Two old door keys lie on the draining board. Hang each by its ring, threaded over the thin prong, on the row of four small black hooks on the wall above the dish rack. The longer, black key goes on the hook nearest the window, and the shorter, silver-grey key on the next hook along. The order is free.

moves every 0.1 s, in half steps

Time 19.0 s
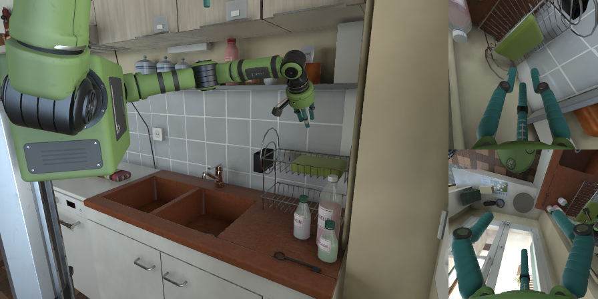C514 R495461391500600500478500598102e463434337 L570532477536577553426490566031e485493474

L460538451465466509500
L463534446465466509500
L462532440467466510500
L465532437467466510500
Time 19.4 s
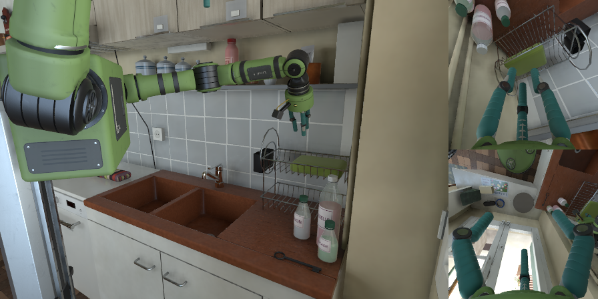C514 R495461391500600500478500598102e463434337 L563539468521589541413498549031e486495470

L466530435467466510500
L468526434465464509500
L472522429465464509500
L474518426465466509500
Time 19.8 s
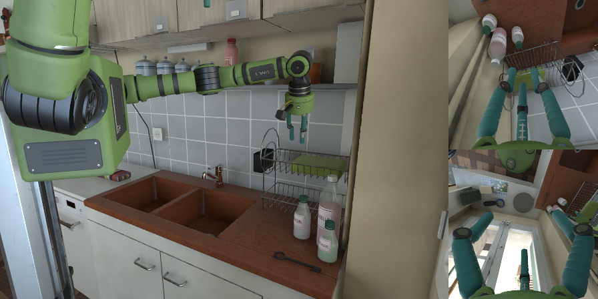C514 R495461391500600500478500598102e463434337 L558543456510596525405502531031e487497466

L478514422465466509500
L480512420467466510500
L481516425468468509500
L483522434472472507500
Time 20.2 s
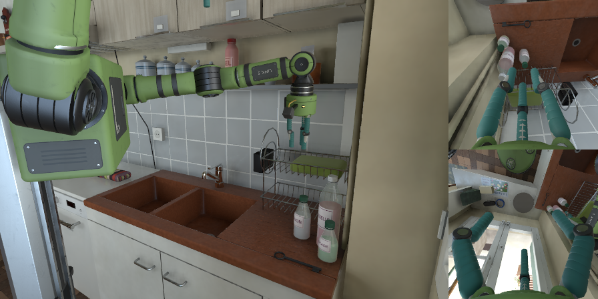C514 R495461391500600500478500598102e463434337 L556545445503600509401501514031e488498460

L489526452479480505500
L493526472487488502500
L496520486
L498510496497498500500
